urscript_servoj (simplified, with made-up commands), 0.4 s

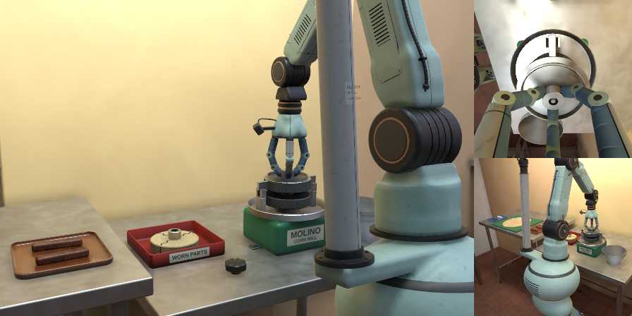R joints -2 6 125 -1 41 33, 358 12 986, 0 0 -100, 86 -50 0, 25, tips 0 -21 145, 19 11 146, -17 10 145. Torso joints 275. Base. Camera -623 664 1232, 87 -45 -18, -46 -89 1
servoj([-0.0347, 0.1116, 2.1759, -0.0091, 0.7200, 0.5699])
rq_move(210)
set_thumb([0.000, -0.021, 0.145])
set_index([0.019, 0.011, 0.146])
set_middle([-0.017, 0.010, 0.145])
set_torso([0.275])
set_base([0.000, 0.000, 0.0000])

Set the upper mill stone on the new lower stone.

servoj([-0.0346, 0.1369, 2.1905, -0.0090, 0.6795, 0.5695])
rq_move(236)
set_thumb([0.000, 0.004, 0.131])
set_index([-0.012, -0.010, 0.122])
set_middle([0.010, -0.005, 0.126])
set_base([0.000, 0.000, 0.0001])
